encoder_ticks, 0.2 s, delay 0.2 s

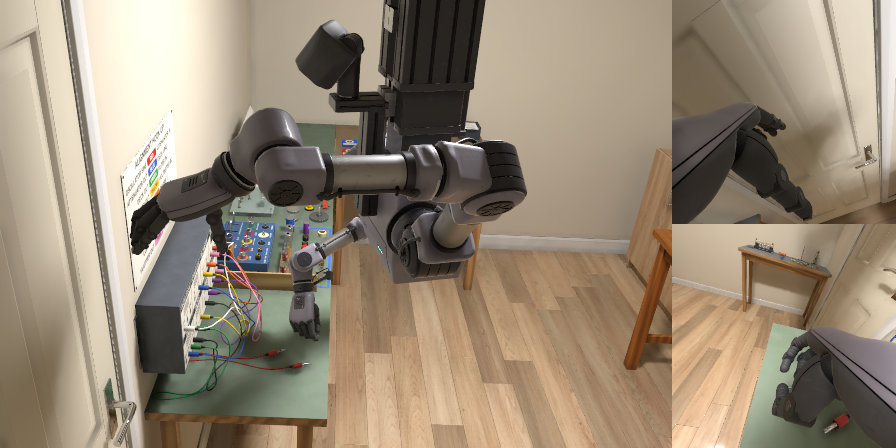R joints -39 36 112 72 -65 -59, 134 -299 890, -32 12 -94, 45 89 -4, 7, tips 16 31 109, 22 62 110, 5 44 74, -11 40 66, -27 38 60. L joints 0 138 86 -22 50 164, 503 367 1620, 13 -18 -98, -98 15 -16, 96, tips 15 12 123, 26 -105 124, 5 -106 125, -16 -106 122, -40 -102 103. Torso joints 655. Base. Camera 502 1241 2103, -23 -86 -47, -97 24 4
1604,2462,3328,2864,1307,1378,7,16,31,109,22,62,110,5,44,74,-11,40,66,-27,38,60,2048,3614,3025,1795,2617,3912,96,15,12,123,26,-105,124,5,-106,125,-16,-106,122,-40,-102,103,655,0,0,2048

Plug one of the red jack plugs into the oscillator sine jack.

1788,2294,3153,2728,1174,1127,7,15,31,109,22,62,110,5,44,74,-11,40,66,-27,38,60,2048,3614,3025,1796,2616,3912,96,15,12,123,26,-105,124,5,-106,125,-16,-106,122,-40,-102,103,655,0,0,2048
